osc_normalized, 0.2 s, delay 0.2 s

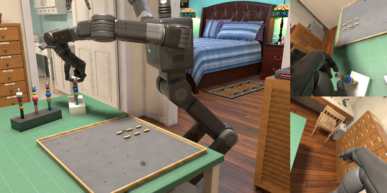R 418 -371 478, 0 0 -100, 100 0 0, 96, tips 15 -12 123, 21 106 124, 4 106 125, -13 107 122, -28 104 102. L 472 106 141, -1 0 -100, 80 -61 0, 12, tips 17 -27 106, 17 -66 108, 7 -44 67, -10 -42 59, -22 -41 53. Base. Camera 479 1350 423, -24 -93 -28, -97 26 -1

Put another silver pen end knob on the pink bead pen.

[0.000, 0.000, 0.000, 0.000, 0.000, 0.000, -1.00, 0.000, 0.000, 0.000, 0.000, 0.000, 0.000, 0.000, 0.000, 0.000, 0.000, 0.000, 0.000, 0.000, 0.000, 0.000, 0.001, 0.001, 0.012, 0.000, 0.000, 0.000, 0.77, 0.000, 0.000, 0.000, 0.000, 0.000, 0.000, 0.000, 0.005, 0.007, 0.001, -0.001, 0.008, 0.000, -0.004, 0.014, 0.000, 0.000, 0.000]
